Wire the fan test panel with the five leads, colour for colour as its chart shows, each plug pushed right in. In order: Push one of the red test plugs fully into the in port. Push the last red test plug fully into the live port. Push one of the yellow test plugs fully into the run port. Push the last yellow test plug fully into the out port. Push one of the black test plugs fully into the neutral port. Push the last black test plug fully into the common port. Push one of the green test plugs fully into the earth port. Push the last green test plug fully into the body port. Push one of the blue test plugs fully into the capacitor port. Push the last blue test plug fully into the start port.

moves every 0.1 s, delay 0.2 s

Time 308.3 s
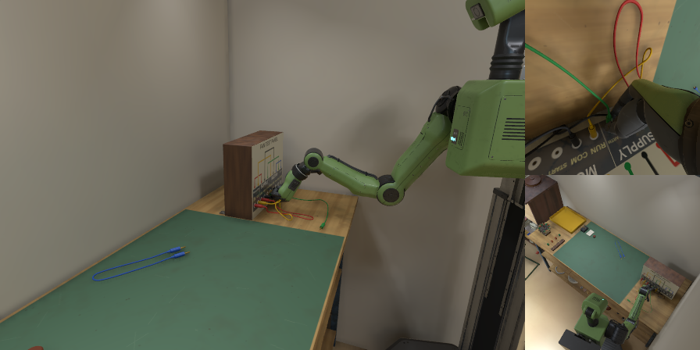C517 R517609542439538570475574438000t515538624i517558626m507545563r490543556e616595511

hold
R495501503t504529487i505472486
R494501503i505471486
R493501504t504530486
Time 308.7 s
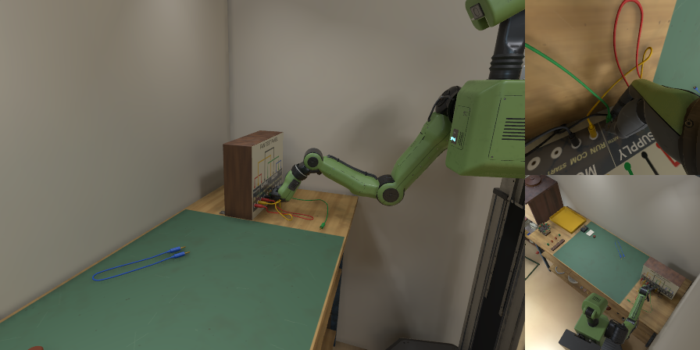C517 R517609542439537570475574438000t515538624i517558626m507545563r490543556e616595511

hold
hold
R494500504t505532484i506469483
Rt505534483i507467482
R493500505
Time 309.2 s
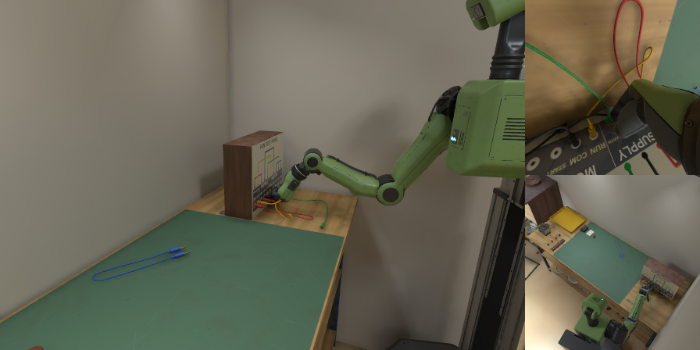C517 R517610542439537570475575438000t514538624i516557626m507545562r490543556e616595511

Rt505535482
R493500505
hold
hold
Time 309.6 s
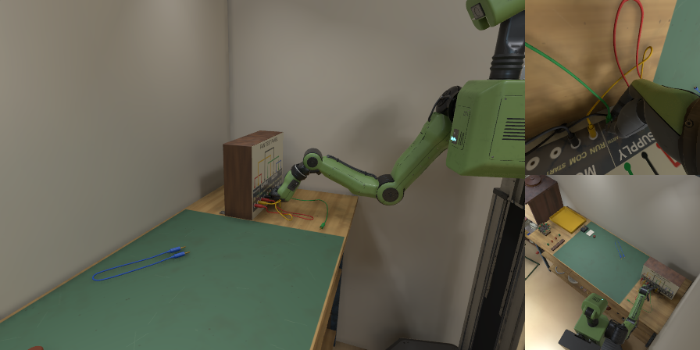C517 R517610542439537570475575438000t514538624i516557625m507545562r490543556e615595511

R495501504t505531485i506470484m500500501r500500501
R498502502t503517493i503483493m500499505r500498504
R499503502t501500499i500499499m500498509r500497507
R500502501t501493500i499505500m500499507r500499506
R505502499t501494500i498506500m499500505r500499506
R510501498t501495500i498506500m499500504r500500504
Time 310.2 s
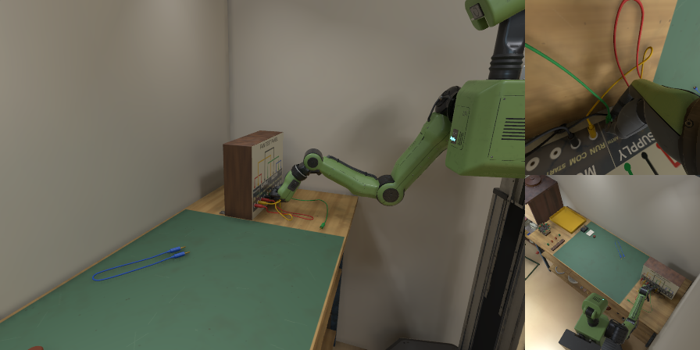C517 R517610542438537570475574438000t514537624i517558626m507543566r490541559e616595511

R512500497t500498500m499501505
R511500496499501500500i499504500m500500503
Rt500501500i499502500
Ri500499500
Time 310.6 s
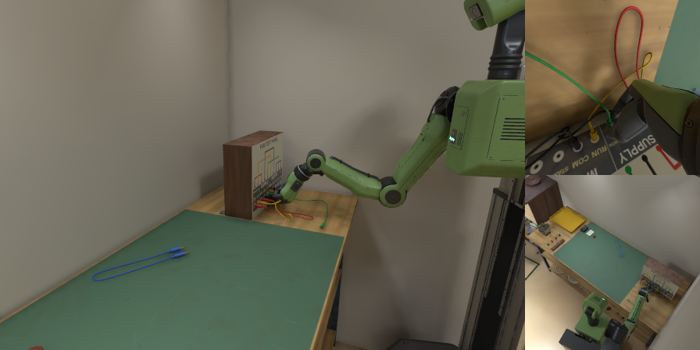C517 R520610540439537570475574438008t515530624i515563625m506543574r490540566e620597510

hold
Ri500498500
R501500500
hold
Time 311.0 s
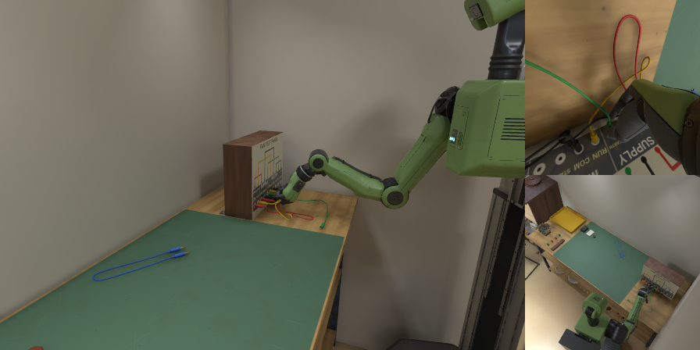C517 R521610540439538570474574437007t515531624i515563625m506543574r490541566e620597510

Rt500504500i501496500
R499500501
Rt500504500i501496500
Rt500504500i500496500
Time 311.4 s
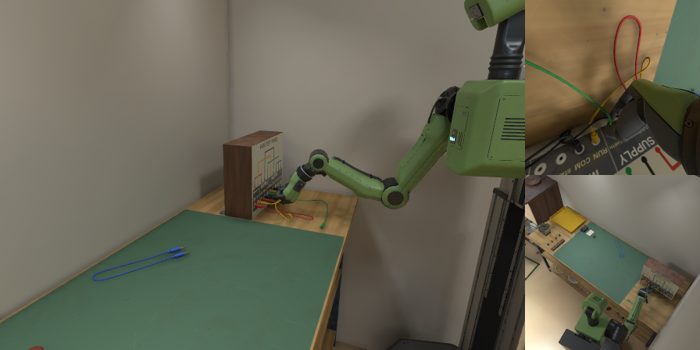C517 R522610540439538570474574437004t515533624i516561625m506543574r490541566e620598510

Rt500504500i500496500
Rt500504500i500496500
Ri500499500
Rt500503499i501496499
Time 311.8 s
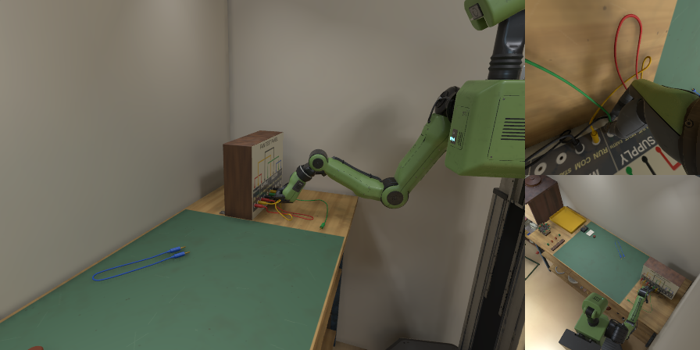C517 R521610540439538570474574438000t515537624i516557626m506543574r490541566e620597510

Rt500508497i501492497m500500497r500500497
Ri501490496
R500500501t501510497i502490497m500500497r500500497
Ri502490497m500500497r500500497
Rm500500497
Rm500500497r500500497
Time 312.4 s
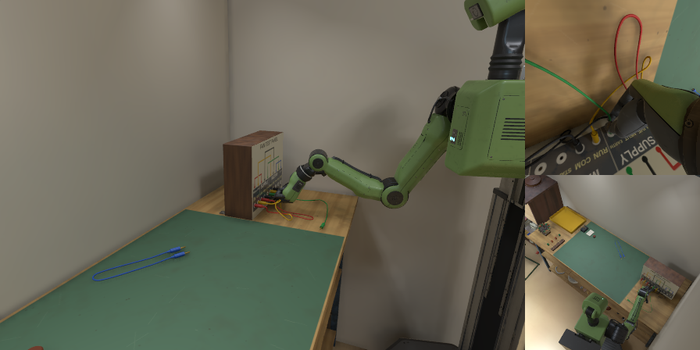C517 R521610540439538570474574438000t515539624i517555625m506543571r490541562e620597510

hold
Rm500500497r500501497
Rt501512496i502488496m500500497
R498499501t501515495i502485494m500500497r500501498
R496499502m500501498r500501498
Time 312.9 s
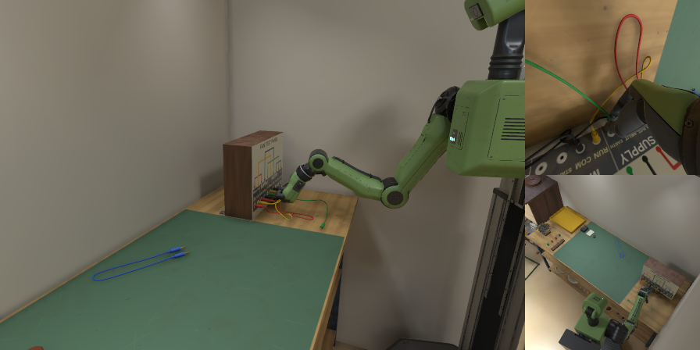C517 R521610540439538570474574438000t516539624i517555626m506543566r490541558e620597511

R495499502t501516494i502484493m500501498
R493499502501500501500t502519493i503482492r500501499
R492499503t502521492i503480491m500501499
R491499503m500501499
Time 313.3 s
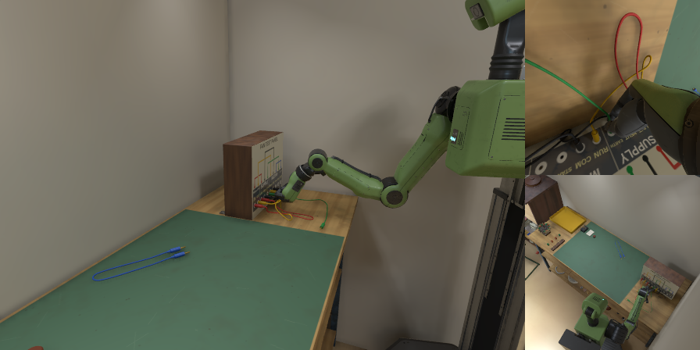C517 R521610541439538570474574438000t516539624i517554625m506544563r490542556e619597511

R491498503
hold
hold
R490499503t502524490i504477489
R488499503t502525489
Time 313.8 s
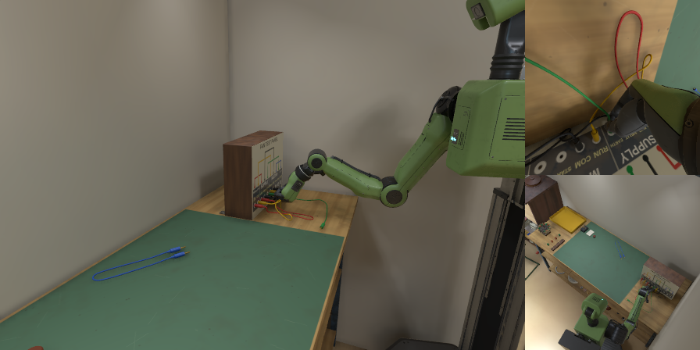C517 R520610541439538570474574438000t516539624i517554625m506545563r490543556e619597511

Ri504476488
hold
hold
hold
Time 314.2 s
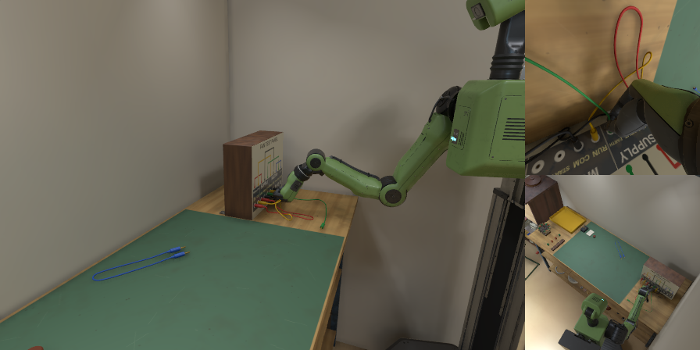C517 R519610541439538570474574438000t517539624i517554625m506545563r490543556e618596511

R496500502
R499500501t500517493i502484493m500500502r500499502
R501500501t499502498i499498498m500498506r500498506
R502500500500500500500t499492500i498509500m500497508r500499507
R502499499t500490500i499510500m500499508r500500507
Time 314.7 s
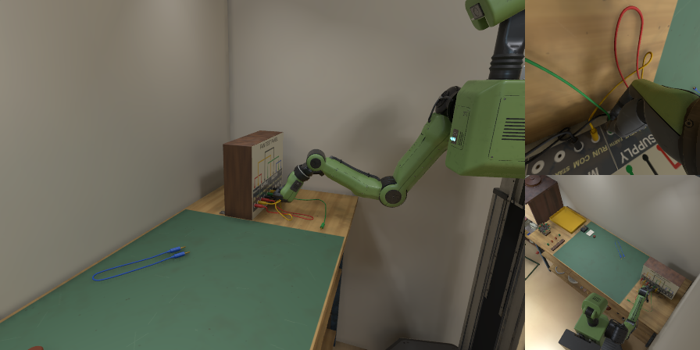C517 R519610541439537570474574438000t516539624i517554625m506545564r490542557e619597511

Rt500490500i499510500r500499505
Rt500495500i499504500m500500502
Rt500499500m500500502
hold
